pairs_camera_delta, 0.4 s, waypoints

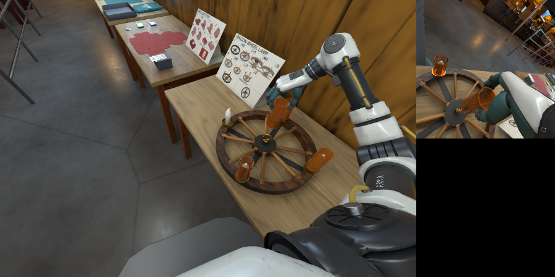R 268 -122 634, 0 62 78, -99 -10 8, 47, tips 16 13 124, 24 75 125, 6 75 125, -10 43 56, -22 42 51. Base. Camera 1503, 0 -62 -78

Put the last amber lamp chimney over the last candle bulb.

position x=+0 y=+0 z=+0 grip=-15 thumb thumb_x=+0 thumb_y=+13 thumb_z=-1 index index_x=-1 index_y=-6 index_z=-1 middle middle_x=+0 middle_y=-6 middle_z=-2 ring ring_x=+0 ring_y=-1 ring_z=+0 little little_x=+0 little_y=+0 little_z=+0 | base forward=+75 left=+10 turn_left=+6.5
